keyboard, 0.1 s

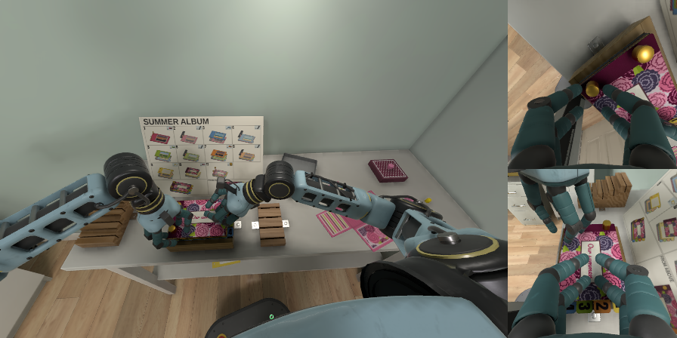R -112 466 250, -77 64 -1, -2 0 100, 8, tips 18 -12 131, 19 12 131, -19 11 131, -19 -10 131. L -209 476 196, 8 100 -5, 59 0 81, 27, tips 18 22 131, 19 -22 131, -19 -21 131, -19 22 131. Base. Head -20 49. Camera 565, 0 75 66, 100 0 0

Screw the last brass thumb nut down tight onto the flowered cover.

R> x1 middle 0 1 0 L> w3 q12
